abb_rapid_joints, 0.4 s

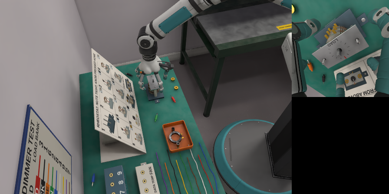R joints 0 58 73 0 51 -21, 704 2 89, -4 -1 -100, 93 37 -4, 107, tips 0 -62 147, 73 -24 147, 36 50 147, -36 50 147, -73 -24 147. Torso joints 753. Camera 555 717 884, 16 -60 -78, -98 -17 -7
MoveAbsJ [-0.2,57.6,73.1,-0.5,51.2,-21.3], vmax, fine, tool0;
g_MoveTo 107.2;
Set_thumb [0.0,-61.7,147.0];
Set_index [72.8,-23.7,147.0];
Set_middle [36.4,49.6,146.8];
Set_ring [-36.2,49.9,146.7];
Set_little [-73.0,-23.6,146.6];
Set_torso [753.3];

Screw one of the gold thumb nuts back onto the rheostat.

MoveAbsJ [-0.3,55.4,73.6,-0.5,53.0,-21.3], vmax, fine, tool0;
g_MoveTo 107.9;
Set_thumb [0.0,-61.9,147.0];
Set_index [68.9,-22.3,147.0];
Set_middle [36.6,49.7,146.8];
Set_ring [-36.5,50.0,146.7];
Set_little [-68.5,-22.0,146.6];
